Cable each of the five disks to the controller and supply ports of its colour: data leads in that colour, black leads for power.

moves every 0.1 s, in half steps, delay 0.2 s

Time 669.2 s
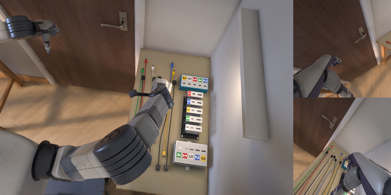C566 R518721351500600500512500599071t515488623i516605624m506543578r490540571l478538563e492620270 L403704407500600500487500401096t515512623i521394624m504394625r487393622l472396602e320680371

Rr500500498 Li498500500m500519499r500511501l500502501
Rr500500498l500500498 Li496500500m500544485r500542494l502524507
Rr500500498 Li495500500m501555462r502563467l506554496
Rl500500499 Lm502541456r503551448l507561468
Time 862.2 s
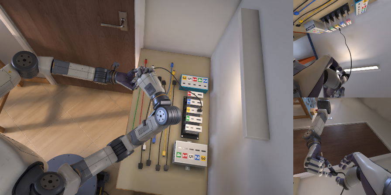C566 R508701365510554584423451541030t515524624i524569625m506570625r490540566l479539559e481749297 L506712374566426509432445547000t516465624i517447626m507455563r490457556l478458551e378710377

R496520529499500496500
R499518524
R503514518
hold
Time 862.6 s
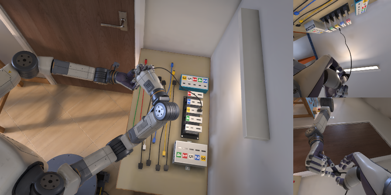C566 R507705370511555583422453541030t515524624i524569625m506570625r490540566l479539559e479750298 L506712374566426509432445547000t516465624i517447626m507455563r490457556l478458551e378710377

hold
R498500501 Lt504475490i505527486
Rt500505500i500495500m500495500
hold
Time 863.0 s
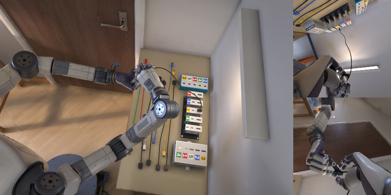C566 R508706372512555583422453541030t515524624i524569625m506570625r490540566l479539559e479750298 L506712374566426509432445547000t516465624i517447626m507455563r490457556l478458551e378710377

Ri500495500m500495500
Ri500498500m500499500
Rt501510497i499494498m500495498r500500498l500500499
Rt500504499i500497499m500497499r500501500l501500500
Rt501509498i499495499m500495499r500501498l500500498
